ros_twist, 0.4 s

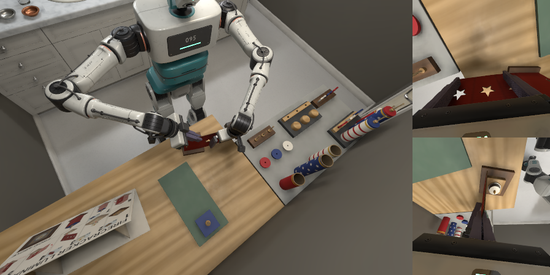R 479 -130 1011, 17 62 -77, -96 28 1, 2. L 519 1 922, -15 2 -99, -13 -99 0, 128. Base. Camera 750 -334 1762, -31 29 -91, 49 86 10

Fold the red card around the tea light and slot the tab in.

right_twist: {linear: {x: 0.000, y: 0.001, z: -0.002}, angular: {x: 0.01, y: 0.01, z: 0.00}}
right_gripper: {position: 0.000}
left_twist: {linear: {x: -0.160, y: 0.000, z: -0.010}, angular: {x: -0.03, y: 0.16, z: 1.45}}
left_gripper: {position: 0.128}
cmd_vel: {linear: {x: 0.000, y: 0.000}, angular: {z: 0.000}}
